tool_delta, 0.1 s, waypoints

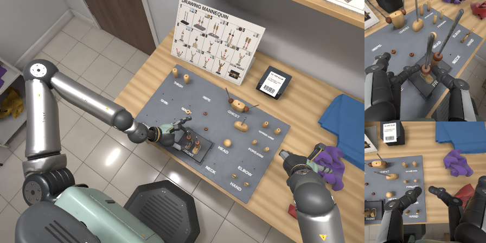R 318 783 126, 28 86 43, 83 1 -56, 13, tips 0 -16 144, 23 102 129, 0 15 146, -23 99 132. L -56 922 245, 74 67 9, 11 2 -99, 22, tips 0 22 144, 23 -78 145, 0 -18 147, -23 -78 145. Base. Camera 1049, -8 94 32, 100 9 0

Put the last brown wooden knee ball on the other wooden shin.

R500501500500500499501t500500500i500500500m500500500r500503497 L500500500500500500516t500508500i500487492m500490500r500487492 B500500500
